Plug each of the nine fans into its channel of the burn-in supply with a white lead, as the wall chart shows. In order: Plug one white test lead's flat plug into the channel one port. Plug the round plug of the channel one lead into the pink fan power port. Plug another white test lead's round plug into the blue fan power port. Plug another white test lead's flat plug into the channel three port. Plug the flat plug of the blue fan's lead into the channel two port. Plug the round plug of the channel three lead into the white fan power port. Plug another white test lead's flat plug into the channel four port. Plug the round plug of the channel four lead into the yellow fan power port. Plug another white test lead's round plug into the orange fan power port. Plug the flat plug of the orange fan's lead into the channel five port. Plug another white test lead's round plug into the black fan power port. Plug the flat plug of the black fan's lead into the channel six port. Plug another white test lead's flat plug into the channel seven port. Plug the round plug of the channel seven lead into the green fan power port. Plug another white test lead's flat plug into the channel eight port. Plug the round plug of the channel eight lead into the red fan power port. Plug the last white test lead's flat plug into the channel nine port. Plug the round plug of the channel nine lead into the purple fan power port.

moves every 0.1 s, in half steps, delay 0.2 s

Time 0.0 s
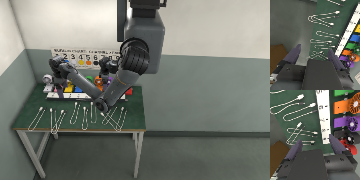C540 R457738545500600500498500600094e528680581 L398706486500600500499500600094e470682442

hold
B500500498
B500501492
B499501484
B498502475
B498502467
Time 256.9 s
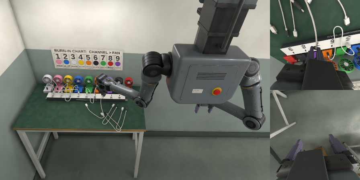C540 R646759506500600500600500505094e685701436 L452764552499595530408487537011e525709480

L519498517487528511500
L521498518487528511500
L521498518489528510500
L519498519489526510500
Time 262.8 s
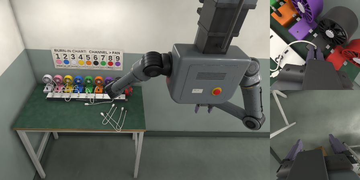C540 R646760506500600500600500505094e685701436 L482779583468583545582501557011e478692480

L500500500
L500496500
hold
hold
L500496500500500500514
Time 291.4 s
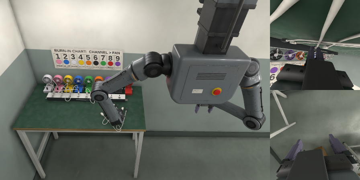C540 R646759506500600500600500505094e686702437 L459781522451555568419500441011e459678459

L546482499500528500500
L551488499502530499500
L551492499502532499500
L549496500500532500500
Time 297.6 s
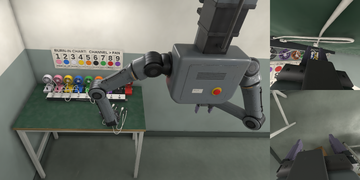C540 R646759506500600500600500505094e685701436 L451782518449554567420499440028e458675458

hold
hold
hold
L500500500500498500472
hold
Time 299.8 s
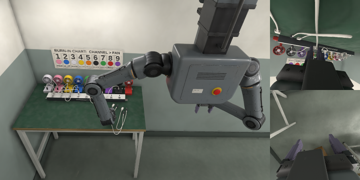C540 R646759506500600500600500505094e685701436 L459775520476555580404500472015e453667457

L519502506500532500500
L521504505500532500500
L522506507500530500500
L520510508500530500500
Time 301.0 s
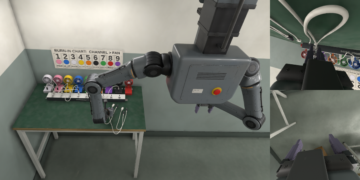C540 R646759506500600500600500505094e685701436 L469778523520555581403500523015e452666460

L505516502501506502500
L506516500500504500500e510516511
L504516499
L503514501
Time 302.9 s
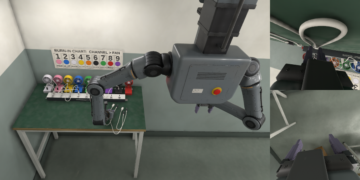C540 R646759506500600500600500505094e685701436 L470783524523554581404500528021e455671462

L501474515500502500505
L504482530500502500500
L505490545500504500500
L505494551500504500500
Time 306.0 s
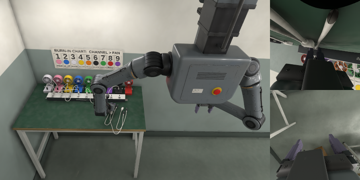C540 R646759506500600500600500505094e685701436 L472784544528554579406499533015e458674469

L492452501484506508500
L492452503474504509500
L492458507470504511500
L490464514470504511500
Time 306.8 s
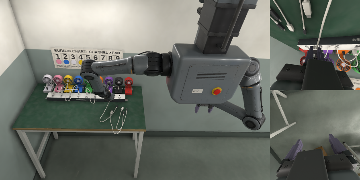C540 R646759506500600500600500505094e685701436 L469769547522580556408499539015e447649469

L489492517474510516500
L489492517476512517500
L490492519476514517500
L490494519476514517500e517500555
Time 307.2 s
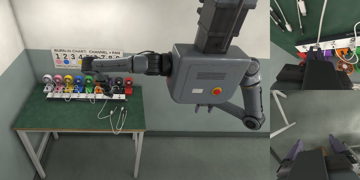C540 R646759506500600500600500505094e685701436 L467766550516591539410497543015e447646473

Re503502501 L490494519476514517500
L488494519476516517500
L488496519477514519500
L488494521477514519500
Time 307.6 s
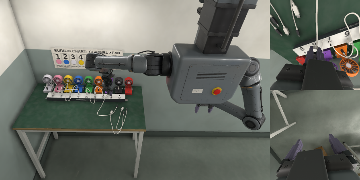C540 R646760506500600500600500505094e685701436 L464764554506598518416495555015e450646484

L488494519476516517500
L489496517476516517500
L490496514477514519500
L490496514477514519500
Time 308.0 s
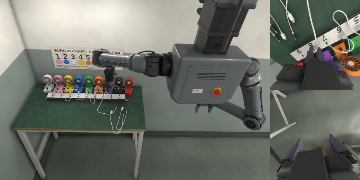C540 R646759506500600500600500505094e685701437 L461763558494600500424495565015e457648498

L489496512477514519500
L489496512477516519500
L491496510480518516500
L492498507484520514500
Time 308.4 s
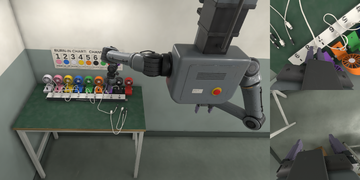C540 R646759506500600500600500505094e685701437 L459762561481597486432497573015e469650512

L491500505490524514500
L494500506495528510500
L494502506496530508500
L494504508496532508500
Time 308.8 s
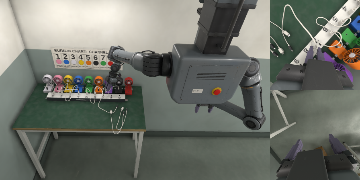C540 R646759506500600500600500505094e685701437 L457761563466592479447499585015e479652520

L494506508497532510500
L494506508499530509500
L494508508498530507500
L494510506496530508500
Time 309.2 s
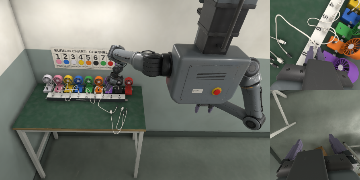C540 R646759506500600500600500505094e685701436 L456762565456589486469499595015e479651520

L495514504496530508500
L495520504498528507500
L494534500499520504500
L496544499500510500500
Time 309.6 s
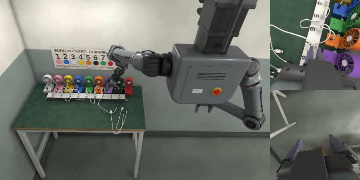C540 R646759506500600500600500505094e685701436 L454765566449586495492500600015e479651520

L499528498500504500500
L500508500
hold
hold
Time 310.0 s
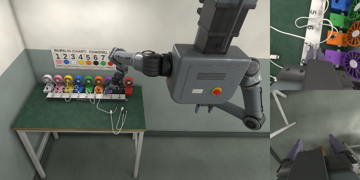C540 R646759506500600500600500505094e685701436 L454772566447585499499501600015e481655520

hold
L497500499
L496502499
L495502498502502499500
L495502498
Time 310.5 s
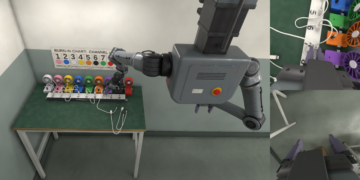C540 R646759506500600500600500505094e685701436 L453772566447585499499500600015e480655520

L493502498
L494502502
L498502501
hold
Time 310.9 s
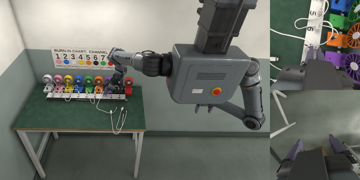C540 R646759506500600500600500505094e685701436 L452773565448585500500500600015e479655519

hold
hold
L496498501
hold
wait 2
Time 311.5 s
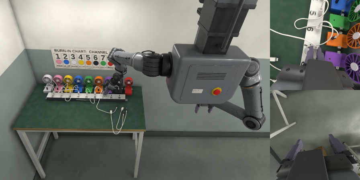C540 R646759506500600500600500505094e685701436 L451773565448585500500500600015e479655519

L497504499
L497508499
L500510500
L502510499
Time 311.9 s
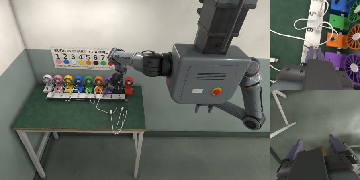C540 R646759506500600500600500505094e685701436 L451773565448585500500500600015e479656519

L502510499
L500512500
L500516500
L502518499
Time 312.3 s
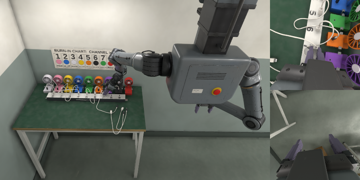C540 R646759506500600500600500505094e685701436 L451774565447585500499500600015e481657519

L501516497502502499500
L501516497
L501518497
hold
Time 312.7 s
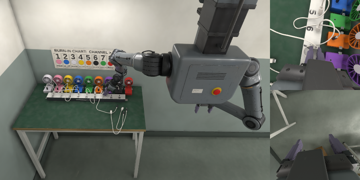C540 R646759506500600500600500505094e685701436 L451775565446584500500500600015e482658520

hold
L501512497
L499508498
L500502500
L500498500
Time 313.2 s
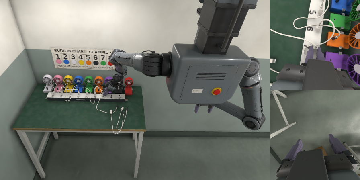C540 R646760506500600500600500505094e685701436 L451775565446584500500500600015e482658520

hold
hold
L500498500500500500514
L500498500500500500509
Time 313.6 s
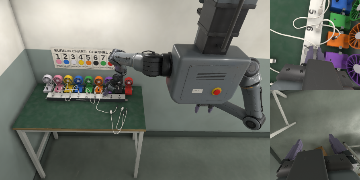C540 R646759506500600500600500505094e685701437 L451775565448585501500499600015e480657519

hold
hold
hold
hold
hold
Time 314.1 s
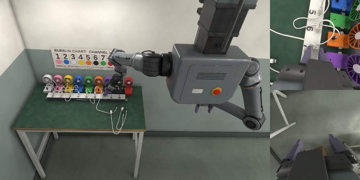C540 R646759506500600500600500505094e685701437 L451775565448585501500499600028e480657519

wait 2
L504490501
L511478500
L515466501
L519458500
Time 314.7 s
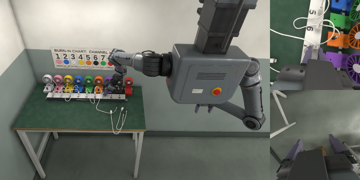C540 R646759506500600500600500505094e685701436 L451774565448585501500499600024e480656519

L516454498e486462503
L515452499
L510450499
L508452499
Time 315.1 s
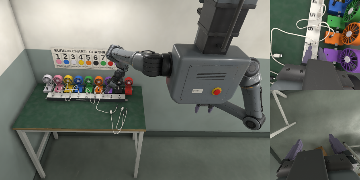C540 R646759506500600500600500505094e685701436 L455765565448585501501499600024e476649519

L506462500
L504472501
L502486499
hold
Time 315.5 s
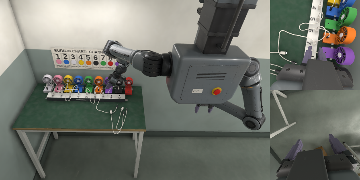C540 R646759506500600500600500505094e685701436 L457755565448585501501499600024e473642518

L500500500
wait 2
L504500499 B501502500
L510500499 B501505500
L514500497 B502508500
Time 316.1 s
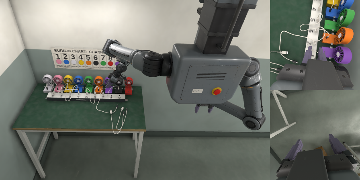C540 R646759506500600500600500505094e685701436 L457753565448585501500499600024e472641518

L517500494 B503510500
L521500495 B503511499
L526500495 B503513499
L527502493 B504513500
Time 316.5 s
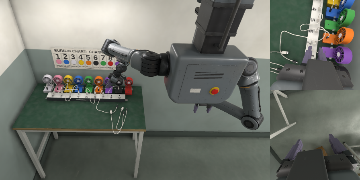C540 R644759507500600500600500505094e682701437 L457753565448585501500499600024e470641519

L523500494 B504513500
L524500496 B503511500
L520500495 B503509500
L515500495 B502507500
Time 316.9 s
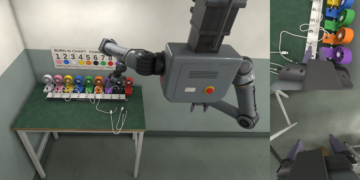C540 R637759508500600500600500505094e676701438 L457753565448585501501499600024e465641522

B501504500
L504500499
hold
hold
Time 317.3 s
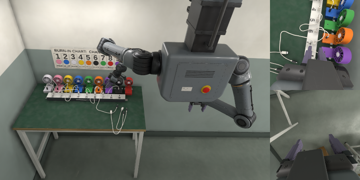C540 R634759509500600500600500505094e673701439 L457753565448585501501499600024e463641523

hold
L503500497505496496503
L506502494511494494500
L507504489518490490500
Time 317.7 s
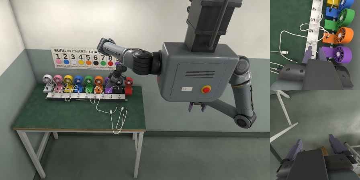C540 R634759509500600500600500505094e673701439 L458753565448585501501499600024e463641523

L512504485523486486495
L512504485524486485500
L514504486523486486500
L514504485523486486505
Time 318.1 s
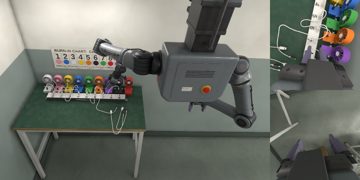C540 R634759509500600500600500505094e673701439 L460753563454588508492487599027e456640517

L512504485524486485500
L510506486524484485500
L512504485524484485500
L514504485524486483500
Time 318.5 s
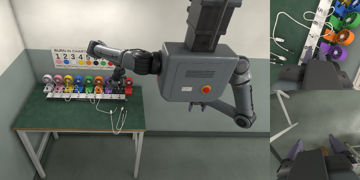C540 R634759509500600500600500505094e673701439 L463754560462590520479471593022e448640508

L514504485521486482500
L514504485519486481500
L514502486518486479500
L514502485518486479500
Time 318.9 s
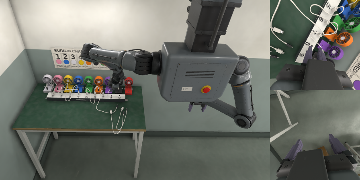C540 R634759509500600500600500505094e673701439 L465755557470590532464458583022e442640498

L513504483518488479500
L516504484519488476500
L516504484519486476500e485508450
L514502486518486479500
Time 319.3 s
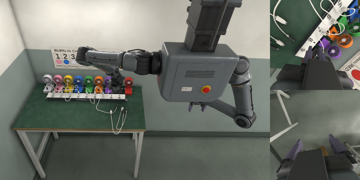C540 R634759509500600500600500505094e673701439 L468756554479589540450455574022e437640488

L512504487518486479500
L513506489517488477500
L512506487517490475500
L511508490516490473500
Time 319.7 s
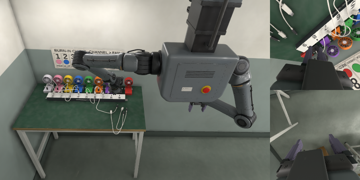C540 R634759509500600500600500505094e673701439 L472756550490585552433456559022e435642479

L509512490516492473500
L511514490516494473500e500516483
L509518490513496472500
L509522490513496472500
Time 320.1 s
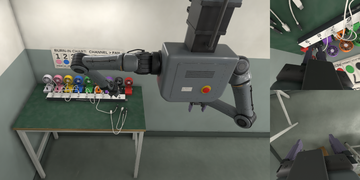C540 R634759509500600500600500505094e673701439 L474758548503578562421464549022e434644475

L513524493515494471500
L514530491515494471500
L511536488514494474500
L511544488512494473500
